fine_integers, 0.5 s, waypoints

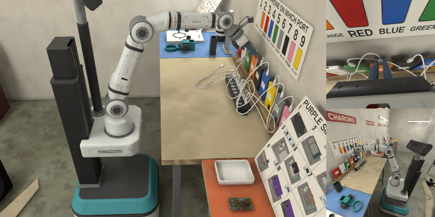R 734 75 187, 72 -1 -69, 0 -100 1, 11. Base. Camera 280 -1175 772, 1 81 -59, 100 -2 -1
73442,7455,18717,28792,20,12321,1063,0,0,0

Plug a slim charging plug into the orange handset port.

73452,7455,17424,28875,44,12187,8,2,0,1
